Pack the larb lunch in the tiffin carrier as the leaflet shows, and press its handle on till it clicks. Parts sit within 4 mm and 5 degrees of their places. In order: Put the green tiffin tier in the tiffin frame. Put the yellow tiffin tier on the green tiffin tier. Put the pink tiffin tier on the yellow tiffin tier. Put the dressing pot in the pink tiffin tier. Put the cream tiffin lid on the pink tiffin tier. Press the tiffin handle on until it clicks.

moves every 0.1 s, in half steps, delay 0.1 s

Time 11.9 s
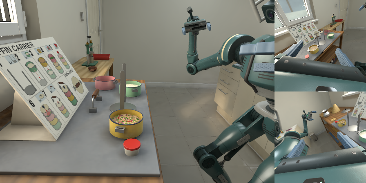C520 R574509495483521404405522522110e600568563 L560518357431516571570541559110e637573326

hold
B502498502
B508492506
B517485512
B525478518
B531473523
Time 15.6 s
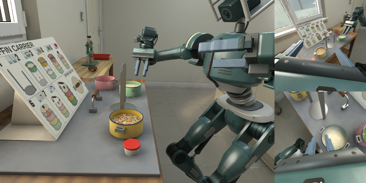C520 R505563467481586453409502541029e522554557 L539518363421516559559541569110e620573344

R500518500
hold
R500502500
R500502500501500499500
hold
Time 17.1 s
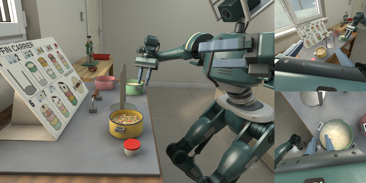C520 R508574474481590460409500542029e528556564 L539518363421516559559541569110e620573344

hold
R500504500
hold
R500500500500500500471
hold
hold
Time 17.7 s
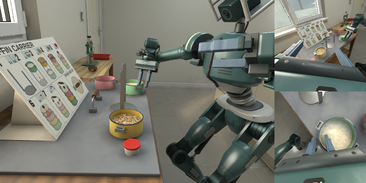C520 R509576474481590460409500542025e529557565 L539518363421516559559541569110e620573344

hold
hold
hold
hold
hold
hold
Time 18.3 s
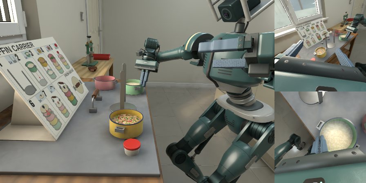C520 R509576474482590460409500542004e529557565 L539518363421516559559541569110e620573344

hold
R500488500
R501474499
R507458490
R517448478501502501500
R530444454501508501500
R540444433499512501500e442472412
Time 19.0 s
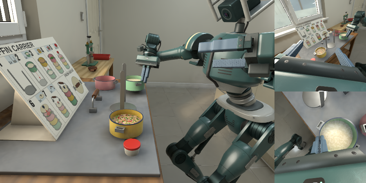C520 R510569472481590460410500543004e525555560 L539518363421516559559541569110e620573344

R543446418499514501500e440442407
R541446413499514501500e446416405
R532450407500514500500e455416399
R524452404500516500500e469418396 Le499500499
R511452403499516501500e483420397
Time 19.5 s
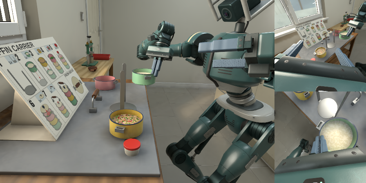C520 R520556451477590463416500554004e511540535 L539518363421516559559541569110e620573344

R503452402499516501500e493436398
R487456404499514501500e501454404
R470460406499514501500
R453464423499512501500
R447472443499508501500
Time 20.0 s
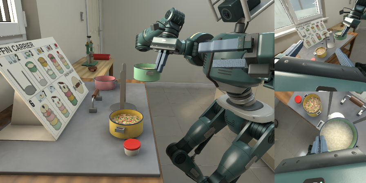C520 R519545426472590466424500565004e509525509 L539518363421516559559541569110e620573344

R452482468
R466492488
R480496500
hold
R496498501501500501500
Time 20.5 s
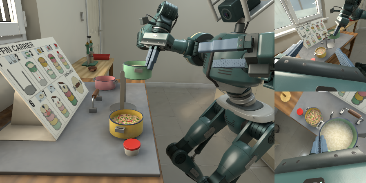C520 R509541417470590467426501568004e510522503 L539518363421516559559541569110e620573344

hold
hold
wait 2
R491492503
R477488505
R456484509
